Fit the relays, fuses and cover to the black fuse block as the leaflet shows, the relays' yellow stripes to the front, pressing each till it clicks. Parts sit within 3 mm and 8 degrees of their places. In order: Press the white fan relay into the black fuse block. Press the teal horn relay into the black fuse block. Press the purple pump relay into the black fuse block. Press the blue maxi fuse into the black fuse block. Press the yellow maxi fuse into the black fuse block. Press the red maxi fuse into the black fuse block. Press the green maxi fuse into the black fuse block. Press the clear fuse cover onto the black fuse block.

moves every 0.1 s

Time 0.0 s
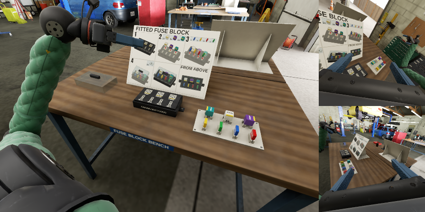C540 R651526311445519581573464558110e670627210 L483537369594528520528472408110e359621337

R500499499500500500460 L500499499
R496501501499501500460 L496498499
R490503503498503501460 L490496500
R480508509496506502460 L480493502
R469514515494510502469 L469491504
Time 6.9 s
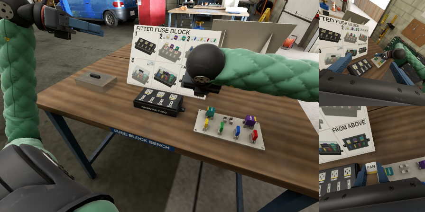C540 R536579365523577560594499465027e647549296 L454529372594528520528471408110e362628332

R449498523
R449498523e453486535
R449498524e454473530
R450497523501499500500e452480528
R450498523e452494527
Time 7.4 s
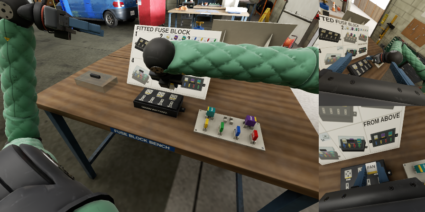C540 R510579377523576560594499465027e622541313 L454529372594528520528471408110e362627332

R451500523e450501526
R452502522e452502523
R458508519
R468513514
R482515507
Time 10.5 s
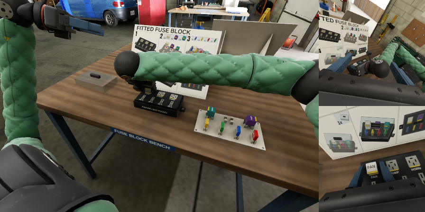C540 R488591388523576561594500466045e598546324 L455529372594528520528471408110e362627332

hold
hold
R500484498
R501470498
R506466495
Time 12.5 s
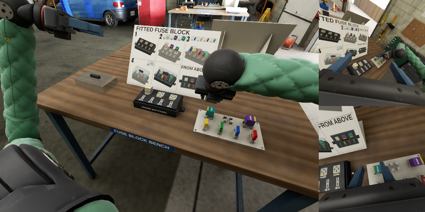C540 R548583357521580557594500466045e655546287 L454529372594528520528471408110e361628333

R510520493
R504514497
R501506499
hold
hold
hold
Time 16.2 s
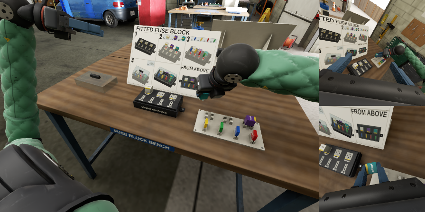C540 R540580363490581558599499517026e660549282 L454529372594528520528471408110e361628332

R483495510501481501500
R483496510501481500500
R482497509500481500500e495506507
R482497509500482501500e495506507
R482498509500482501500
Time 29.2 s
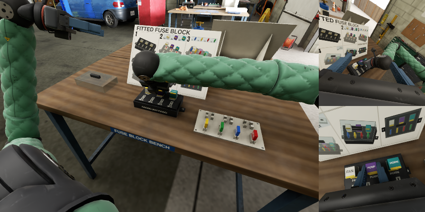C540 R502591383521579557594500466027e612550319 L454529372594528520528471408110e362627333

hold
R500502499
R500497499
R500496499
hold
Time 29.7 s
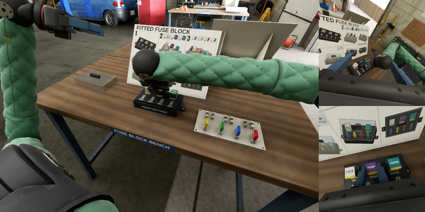C540 R502591382521580556594499466026e612550319 L454529372594528520528471408110e362627332

hold
hold
R500496499501500500518
hold
hold
R500497498
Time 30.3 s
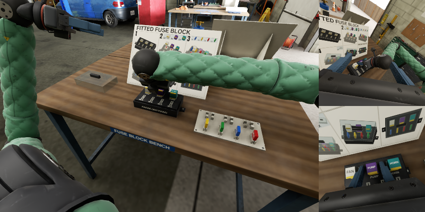C540 R502591383521580556594500466044e612549319 L454529372594528520528471408110e362627332

hold
hold
hold
R500484499
R501470498
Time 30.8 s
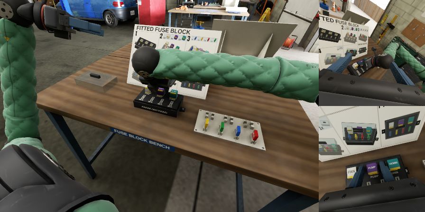C540 R502587383521580556594500466044e612548319 L454529372594528520528471408110e362627332

R506466494
R513473489499500501481
R523481481
R531488475
R537495470
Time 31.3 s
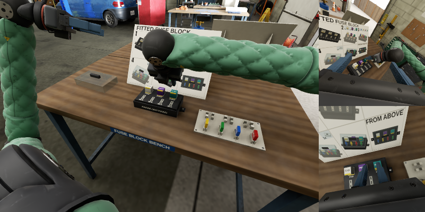C540 R512577375520581556594500466025e621543314 L455529372594528520528471408110e362627332

R540498467e538486474
R541499465499501500500e540474469
R542497464e541482467
R543499464498500500500e540499467
R543499466e540506466
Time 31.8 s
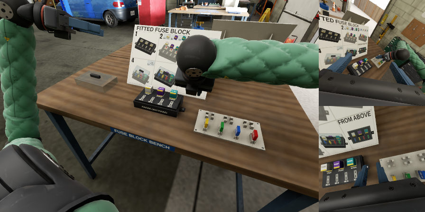C540 R531577359520581555594500466025e642537298 L454529372594528520528471408110e362627333

R543499466e539507464
R542499465499500500500e539506461
R542500465e538505458
R542501465
R542507466498501500500
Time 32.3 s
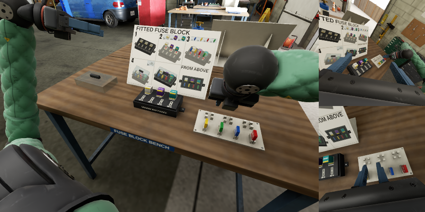C540 R555578341520582554594500466025e662539277 L454529372594528520528471408110e362628333

R539513468
R529521476499500501500
R519525483
R510522491e507515488
R504514496
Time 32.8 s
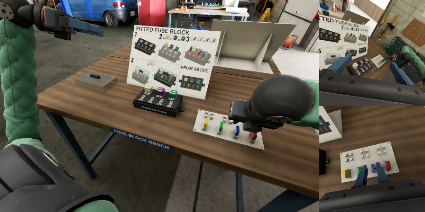C540 R567588332519583553594500466025e674548261 L454529373594528520528471408110e361628333

R501506498
R500502498
hold
hold
R500503500
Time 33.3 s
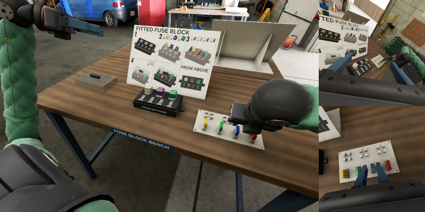C540 R567590332519583553594500466025e674549260 L454529372594528520528471408110e361628333

R500509500
R500514500
R500515499
R500512499
R500508498
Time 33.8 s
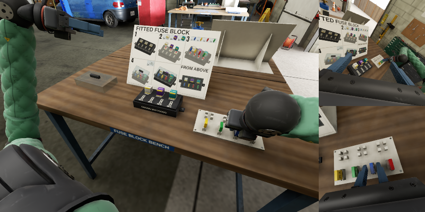C540 R567597333519583553594500466025e674553261 L454529372594528520528471408110e361628333

hold
hold
hold
R500499499500500500474
hold
hold
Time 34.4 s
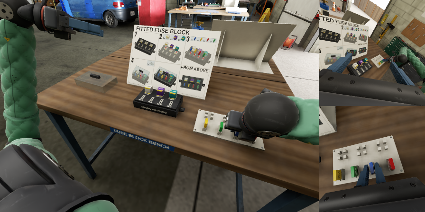C540 R567598332519583553594500466008e674554261 L454529372594528520528471408110e361628333

hold
hold
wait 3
R500488499e499491501
R500477499
R497470500
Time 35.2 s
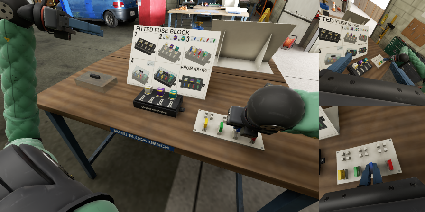C540 R566592332519583553594500466007e674551261 L454529372594528520528471408110e361628333

R493469503
R482470509
R471475515e475482537
R461483520e468484546
R456490523e462490550
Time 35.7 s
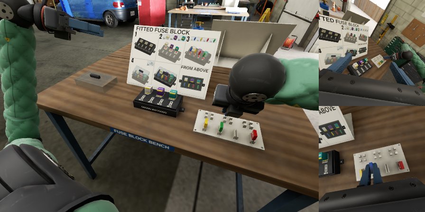C540 R553580340519583552594500466007e665541274 L454529373594528520528471408110e361628333

R452495524e458496552
R453498524e457498548
R453499524e458498544
R453498524e457498541
R453498524e454499539
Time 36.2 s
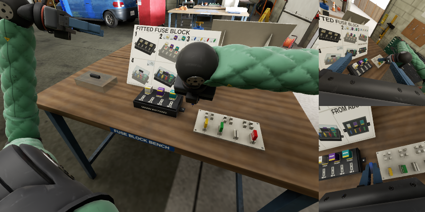C540 R530580351519583552594500466007e643538298 L454529372594528520528471408110e361628332

R452498524e453501537
R453498524e454500533
R453498524e454499530
R452499524
R451499524
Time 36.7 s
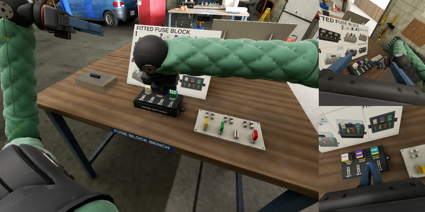C540 R503579365519583552594500466007e619536314 L454529372594528520528471408110e362627333

R452500524
R453502524
R461509520
R472515514
R485517507
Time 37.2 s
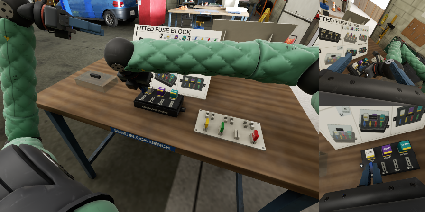C540 R483584376519583552594500466007e597538323 L455529372594528520528471408110e362627332

R495512502
R500507499
hold
hold
hold
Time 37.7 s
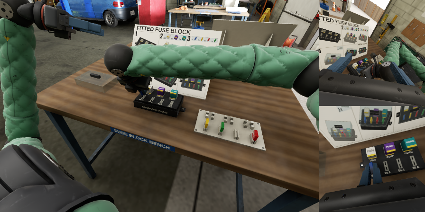C540 R483587376519583553594500466007e596540324 L455529372594528520528471408110e362627333

R500499498
R500500498
R500503498
R500506498
R500509499
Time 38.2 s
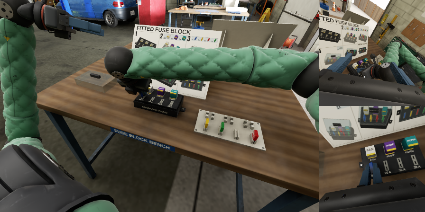C540 R483589376519583553594500466007e596541324 L455529372594528520528471408110e362627333

R500510499
R500511499
R500511499
R500509499
R500506499
R500502499
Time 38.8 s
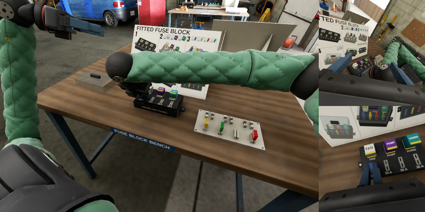C540 R483592376519582553594500466007e596543325 L455529372594528520528471408110e362627333

R500497499
R500496499
hold
hold
hold
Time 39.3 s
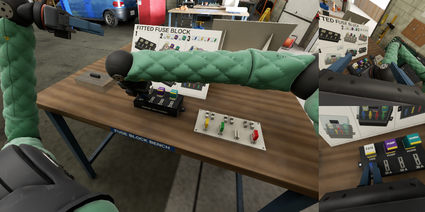C540 R483592376519583552594500466007e596542324 L455529372594528520528471408110e362627332

R500496499501500500518
hold
hold
hold
R501499498500500500500
hold
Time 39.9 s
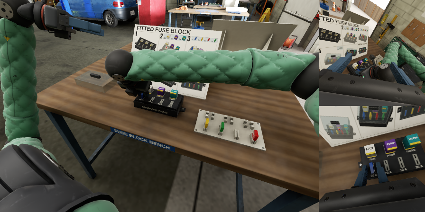C540 R483591376519583552594500466025e596542324 L455529372594528520528471408110e362627332

hold
hold
R500484499
R501470498
R506466495
R513473491501500500500
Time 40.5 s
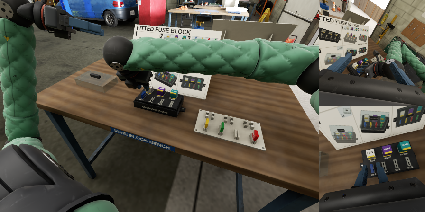C540 R484581375519583552594500466025e597538324 L455529372594528520528471408110e362627333

R524480485
R533488480501500499500
R539494475501500499500
R543497473502500499500e539484479
R545498472e542473473
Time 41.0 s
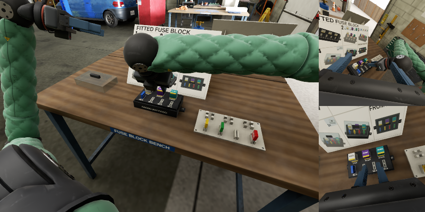C540 R503577364520581555594500466025e613533316 L455529372594528520528471408110e362627332

R545497472501500500500e541480472
R544498471501500500500
R545499472501500499500
R546500472501501499500
R544501472501501499500
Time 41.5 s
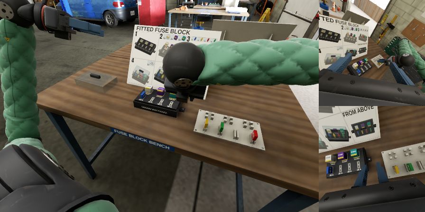C540 R526577351521579557594500466025e636528301 L454529372594528520528471408110e362627332

R543506472502500499500e538507468
R540513475e537510468
R531520481501500499500
R521525486
R509521493
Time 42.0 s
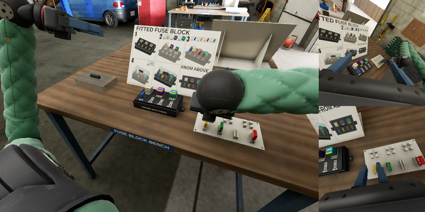C540 R541585342521578559594500466025e653533287 L454529372594528520528471408110e361628333

R503514497
R501506499
hold
R500499498
hold
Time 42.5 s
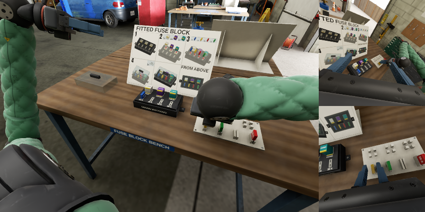C540 R542590341522578559594500466025e654536287 L454529372594528520528471408110e362628333

R500499499501500500500
hold
R500501499
R500506499
R500511499
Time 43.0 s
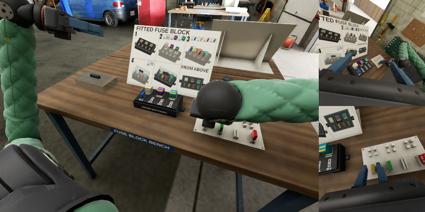C540 R542592341522578559594500466025e654537287 L454529372594528520528471408110e362628333

R500514499e499509503
R500513499
R500510498
R500505498
hold
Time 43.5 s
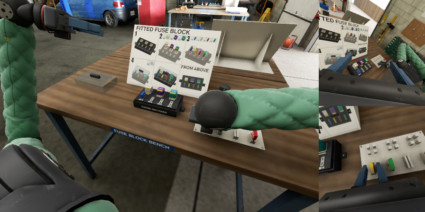C540 R542597341522578559594500466025e653540288 L454529372594528520528471408110e361627333

hold
R500498499500500500474
hold
R501499499
hold
hold
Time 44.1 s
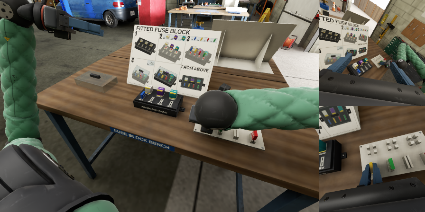C540 R542597341522578559594500466008e653540288 L454529372594528520528471408110e361627333

hold
R500488498
R499477499
R497470501e497483500
R493469503e492482504
R484470509e484481512
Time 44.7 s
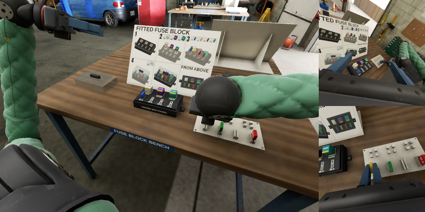C540 R541587342522578559594500466007e652534288 L454529372594528520528471408110e361628333

R474474516
R465482522
R459489526
R456494528
R456497527e456498533
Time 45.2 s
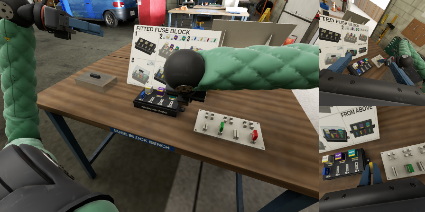C540 R523579354522578559594499466007e635529302 L454529372594528520528471408110e362627332

R456498527e454499531
R455498527e454501529
R456500527e454505527
R458503526e457506524
R465510522e463509520
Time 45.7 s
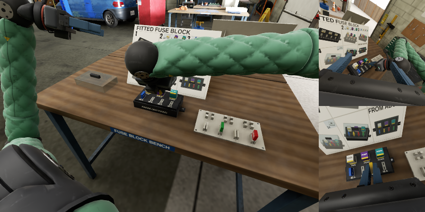C540 R502579367522578559594499465007e612528316 L454529372594528520528471408110e362627333

R473516516
R487516508
R496512502
R500506499
hold
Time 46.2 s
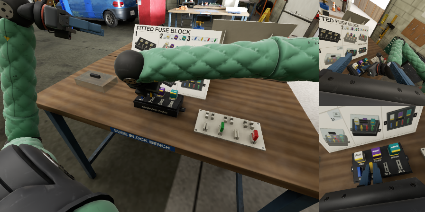C540 R492587373522578559594500466007e604532320 L455529372594528520528471408110e362627333

hold
hold
R500500498
R501502498
R501505498
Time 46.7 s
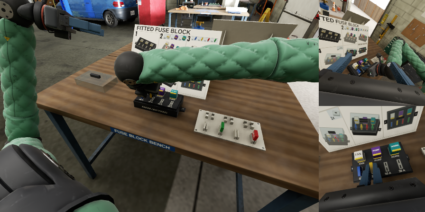C540 R492587373522578559594500466007e604532320 L455529372594528520528471408110e362627333

R501507498
R500508499
R500509499
R500511499
R500512499
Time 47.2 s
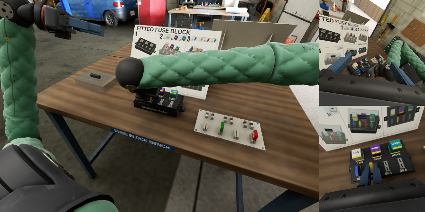C540 R492591373522577560594500466007e604534321 L455529372594528520528471408110e362627333

hold
R500507499
R500503499
R500498499
R500497499
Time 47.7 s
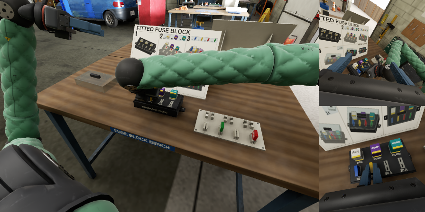C540 R492591373522578559594500466007e604534321 L454529372594528520528471408110e362627332

hold
hold
hold
R500497499500500500518
hold
hold
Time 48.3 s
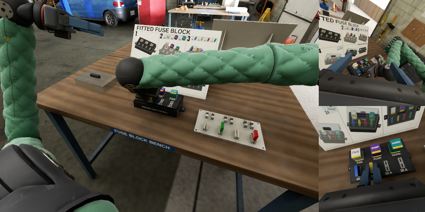C540 R492591372522578559594499465011e604535320 L455529372594528520528471408110e362627333

hold
hold
hold
R500484498
R501470498
R507467495
